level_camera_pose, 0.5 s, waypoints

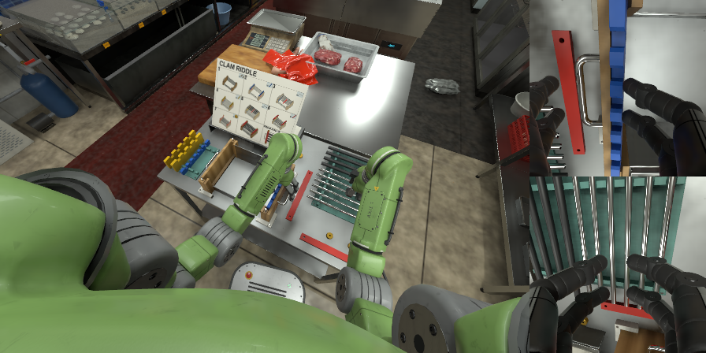R 333 639 322, 12 96 25, -42 27 -86, 18, tips 18 -17 146, 18 17 146, -18 17 146, -18 -17 146. L 52 679 343, -2 100 1, -89 -2 46, 61, tips 18 12 146, 18 -65 147, -18 -65 148, -18 12 147. Base. Head 13 60. Camera 786, 0 87 50, 100 0 0
R583660331512596525458527414018t500500500i500500500m500500500r500500500 L513670336498600501411498546061t500500500i500500500m500500500r500500500 B500500500 E500500

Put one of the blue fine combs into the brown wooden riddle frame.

R583660331512596525458527414017 L513677336t500499500i500499500m500499500r500498499 E499499
